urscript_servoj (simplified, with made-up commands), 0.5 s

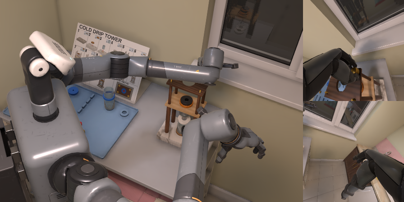R joints 79 94 -65 133 75 -69 64, 542 -225 1337, 0 0 -100, 100 0 0, 96, tips 17 -13 122, 29 106 123, 6 107 125, -18 107 121. L joints 63 29 -50 57 27 -98 100, 733 253 1161, 0 0 -100, -36 -93 0, 18, tips 17 -29 124, 25 -66 125, 6 -63 125, -13 -40 66. Torso joints 868. Base. Camera -14 -780 2315, 30 62 -72, 91 -40 3
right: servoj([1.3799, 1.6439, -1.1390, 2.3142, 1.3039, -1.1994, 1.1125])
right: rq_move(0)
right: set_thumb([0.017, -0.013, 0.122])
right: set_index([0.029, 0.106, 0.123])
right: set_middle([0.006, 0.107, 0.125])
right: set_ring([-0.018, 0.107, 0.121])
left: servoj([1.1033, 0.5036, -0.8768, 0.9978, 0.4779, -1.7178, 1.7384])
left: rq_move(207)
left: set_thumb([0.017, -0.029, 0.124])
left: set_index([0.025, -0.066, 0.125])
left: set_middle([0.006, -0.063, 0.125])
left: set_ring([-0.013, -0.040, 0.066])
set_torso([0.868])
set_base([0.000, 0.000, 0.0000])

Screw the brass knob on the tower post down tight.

left: servoj([0.8966, 0.8130, -0.7939, 1.4140, 0.6817, -1.2126, 0.8971])
left: rq_move(251)
left: set_thumb([0.017, -0.042, 0.121])
left: set_index([0.025, -0.059, 0.123])
left: set_middle([0.006, -0.057, 0.122])
left: set_ring([-0.013, -0.040, 0.061])
set_base([0.000, 0.000, 0.0001])
